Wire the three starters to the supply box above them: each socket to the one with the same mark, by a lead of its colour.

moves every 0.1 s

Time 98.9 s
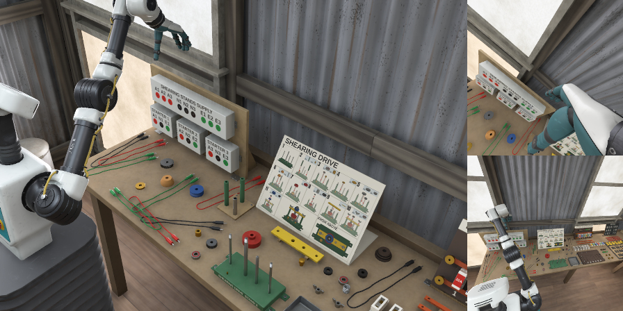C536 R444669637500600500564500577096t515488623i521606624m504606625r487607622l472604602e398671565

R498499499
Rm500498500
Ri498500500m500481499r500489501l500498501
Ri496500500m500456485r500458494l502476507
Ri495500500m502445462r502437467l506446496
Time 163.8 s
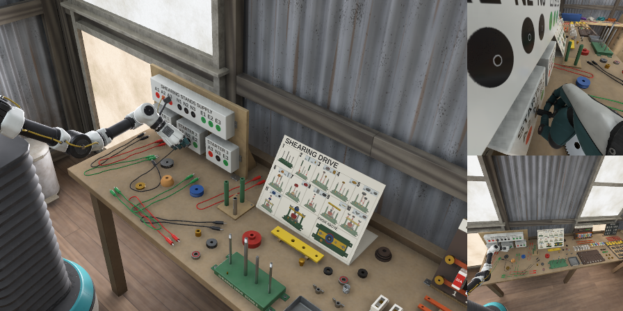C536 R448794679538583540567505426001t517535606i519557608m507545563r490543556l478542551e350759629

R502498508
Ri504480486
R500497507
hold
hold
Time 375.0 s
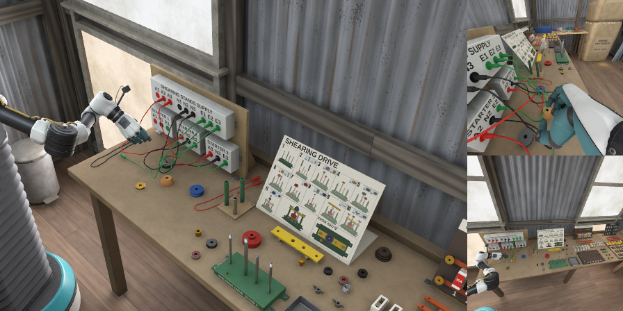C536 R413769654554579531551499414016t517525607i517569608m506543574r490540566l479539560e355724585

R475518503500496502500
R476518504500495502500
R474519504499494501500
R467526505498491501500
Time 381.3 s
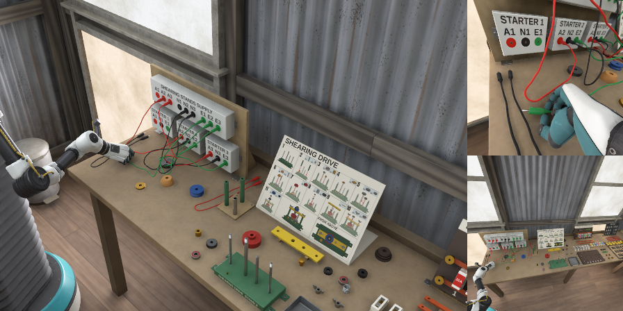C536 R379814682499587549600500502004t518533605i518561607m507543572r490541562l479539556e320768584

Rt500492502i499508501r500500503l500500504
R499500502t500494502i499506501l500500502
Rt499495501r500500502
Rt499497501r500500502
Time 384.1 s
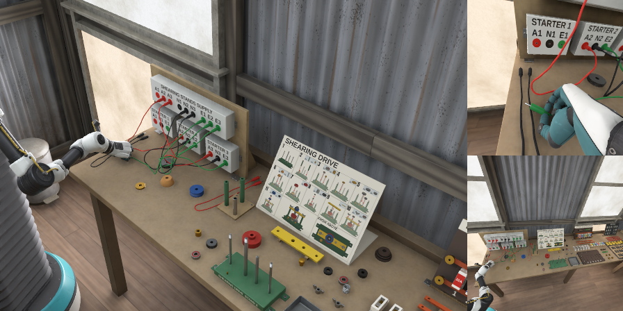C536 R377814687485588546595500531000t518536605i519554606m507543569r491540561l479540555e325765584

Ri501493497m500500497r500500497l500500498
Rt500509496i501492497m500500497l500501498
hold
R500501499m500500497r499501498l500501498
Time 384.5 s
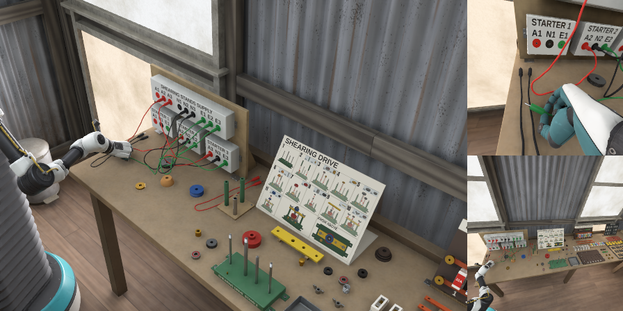C536 R377814687485588546595500531000t518536606i519554607m507543565r491540558l479541553e325765584

R500499492500500500500
R501497482
R499497474500499500500t500510495i502491496m500501499r500502499l500501499
R497498471500498500500t501509496i502493497
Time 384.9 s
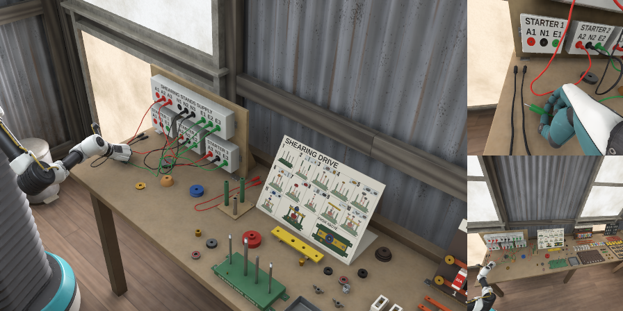C536 R377814679485588546595500532000t517536606i520553607m507544563r490542556l478542551e329758577

R496499472500498500500t501506497i501495498m500501499
R496500476500498500500t501504498i499496498
R496500486t501502499i499499499m500500502r500500501l500499501
R498500495t500496501i499507500m499499506r500497503l501497503
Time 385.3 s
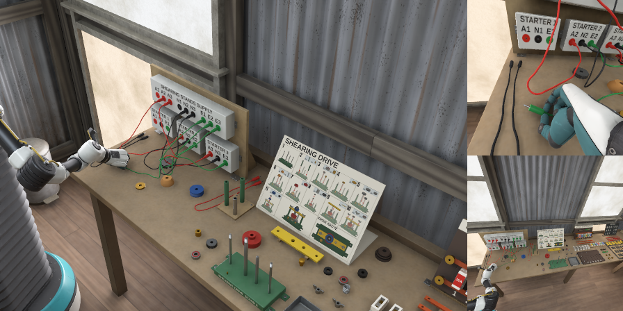C536 R376814671484588545594500534000t517536606i520555608m507544564r490542557l478541551e335745569

Rt500491500i498512500m500497509r500498506l501498507
Rt500490501i498512500m500499508l500499505
Rt499491501m500501506r500500505l500500503
Rt500494501i499503500r500500504l500500502
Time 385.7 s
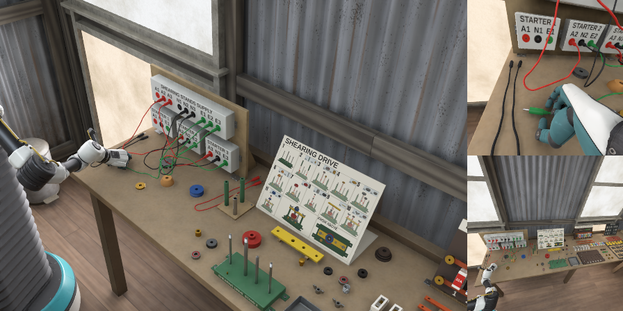C536 R376814671484588545594500534013t518528606i518567608m507543573r490540562l478540557e335745568

Rr500500505
R500499501r500500506l500500502
R500493501500499500500t499498500r500501504
R499487502500498500500t499503499i500497499m500500499r500501499l501500500
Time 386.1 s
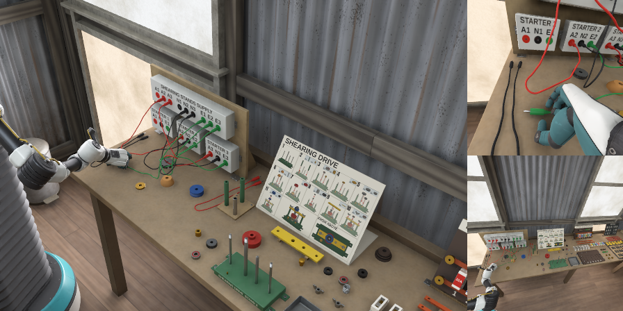C536 R376813670484588545594500534017t517524606i517567608m506544574r490540568l478539559e336744568

R498486504500495500500t500508498i501493498m500500497r500500497l501500498
R497490506500494500500t500503500i500500501m500499500r500500498l501500500
R497494505t500500501
R498497503500498500500i499504501m500500502
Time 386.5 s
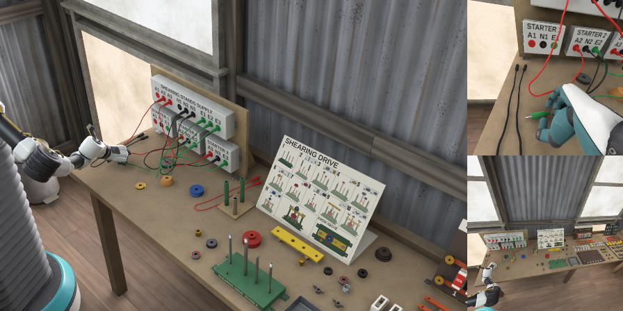C536 R375810672481588544592500540012t517528606i517566608m506543574r490540566l479539559e342736569

Rl500500501
hold
hold
hold
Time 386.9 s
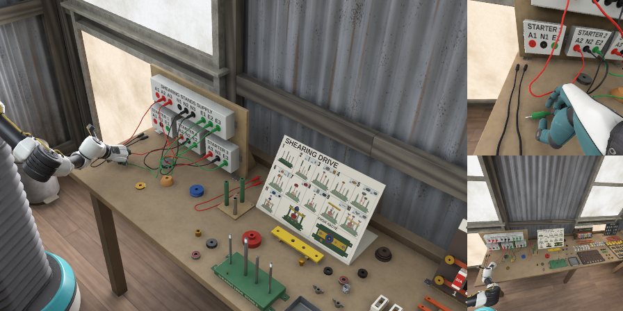C536 R375810672481588544591500540014t517527607i517567608m506544574r490540566l479539559e342736569

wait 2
R499498502500495500500t500501500i500499500
R499499503500489500500
R498500504500484500500
R498501504500482500500
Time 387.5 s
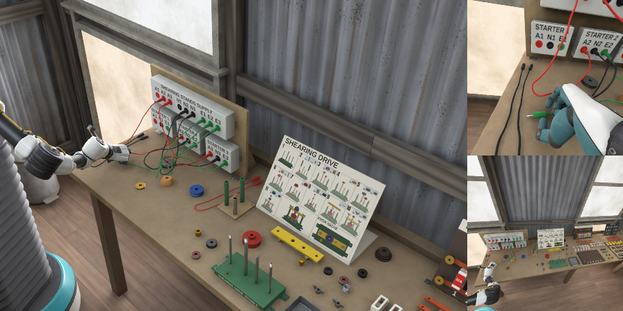C536 R375810672476588542587500549012t517528607i517567608m506544574r490540566l479539559e344734570

R498499505500482500500
R499499505500482500500
R499501504500486500500
R499505503500490499500
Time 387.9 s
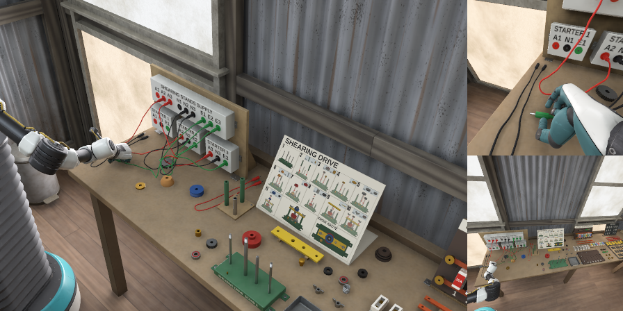C536 R374811674466587534571500571012t517528607i517566608m506544574r490540566l479539559e347732573

R498509501500495499500
R497511501
R497508501499499500500
hold
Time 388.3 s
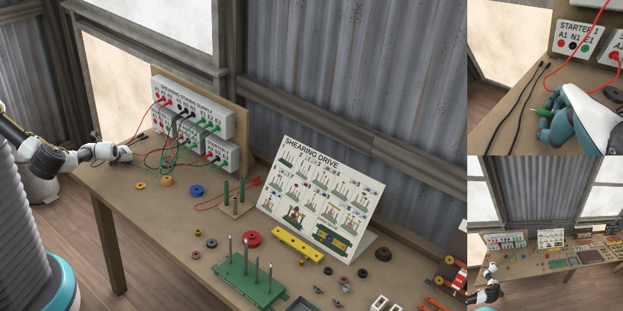C536 R374814675465587533568499574012t517528606i517566608m506544574r490540566l479539559e344738574

hold
Rt500499501
hold
Rt500504501i501495501
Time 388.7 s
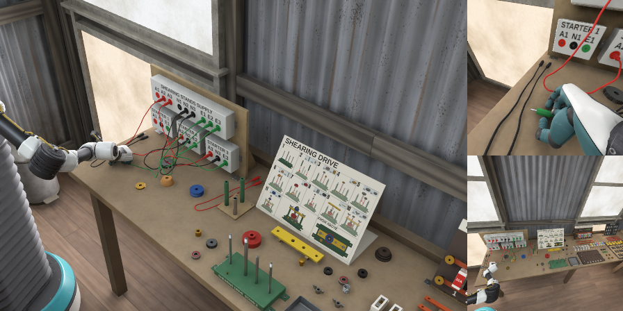C536 R374814675465588533567500574012t518528606i517566607m506544574r490540566l479539559e344738574

hold
hold
Rt499503500i500495500
Ri500495500
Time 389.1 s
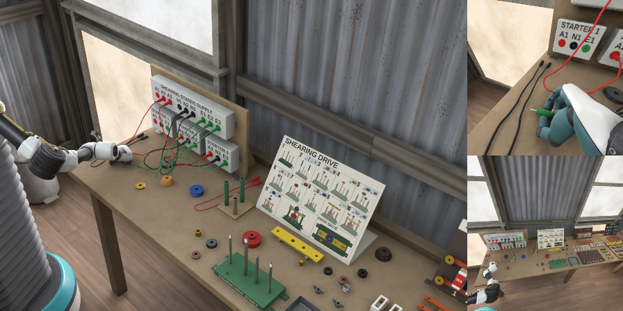C536 R374814675465588533567500574006t518532606i518561608m506544574r490540566l479539559e344738574

R499502499t499499500i500495500
Ri500499500
Rt500503499i501496498m500500499l500500499
Rt500507497i501493496m500500497r500500497l500500497
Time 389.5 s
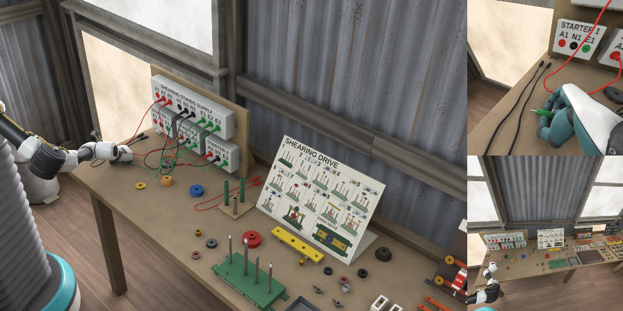C536 R374814675465588533567499574004t518532606i519558607m506544574r490540566l479539559e344738574

Rt500510496i501491495m500500497
Rt500510496i502491496m500500497r500500497
Rm500500497r500500497l501501498
Rm500500497l501501498
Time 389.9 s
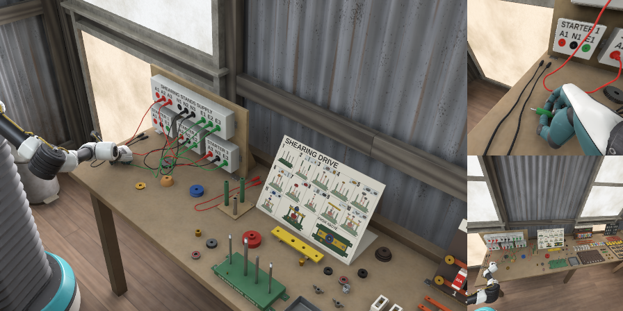C536 R374814675465588532567500574001t519534605i520556607m507544570r490540562l479540556e344738574

Rt500510496i501491496m500500497r500500497l501501498
Rm500500497r500500497l500500498
hold
Ri500490495m500500497r500501497l500500498
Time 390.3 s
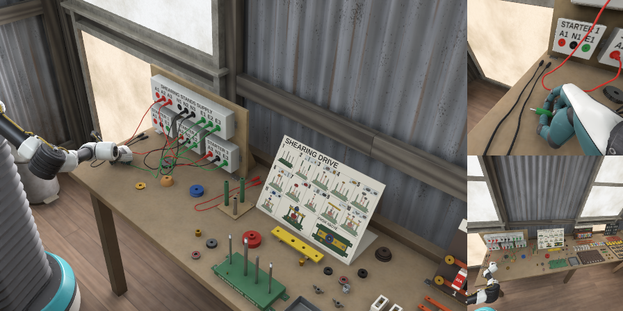C536 R374814675464588532567500574001t519534606i521556607m507544566r490540559l479540554e344738574

hold
R497497500500503500500
R494491502500508500500m500501498r499501499l500501499
R491485505500513500500
